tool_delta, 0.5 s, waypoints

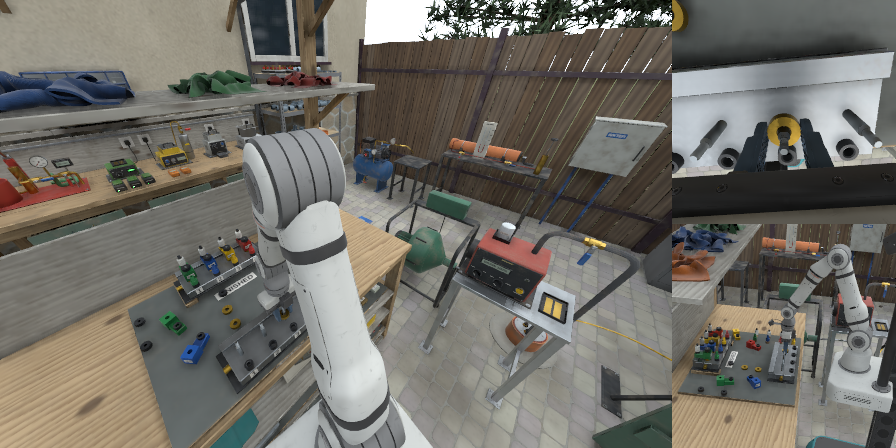R -164 639 415, 0 100 1, 69 0 72, 32. Base. Camera 728, 0 58 81, 100 0 0

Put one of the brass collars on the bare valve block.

R500501522500500500490 B500500500
